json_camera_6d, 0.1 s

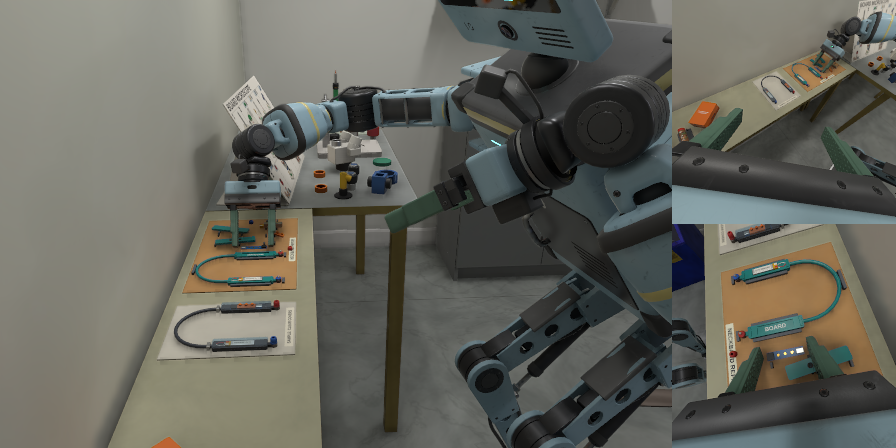R -168 34 1125, 3 98 -22, -100 2 -4, 61. L 104 -17 612, -64 34 69, 66 -22 72, 110. Base. Camera 504, -1 -91 -41
{"right": {"position": [-0.168, 0.034, 1.125], "rotation": [0.039, -0.218, -0.975, -0.999, 0.021, -0.045], "gripper": 0.061}, "left": {"position": [0.104, -0.017, 0.612], "rotation": [-0.391, -0.916, 0.088, 0.665, -0.215, 0.715], "gripper": 0.110}, "base": [0.000, 0.000, 0.000]}

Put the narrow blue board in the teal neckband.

{"right": {"position": [-0.167, 0.036, 1.125], "rotation": [0.039, -0.218, -0.975, -0.999, 0.020, -0.044], "gripper": 0.061}, "left": {"position": [0.104, -0.017, 0.611], "rotation": [-0.391, -0.916, 0.088, 0.665, -0.215, 0.715], "gripper": 0.110}, "base": [0.000, 0.000, 0.000]}
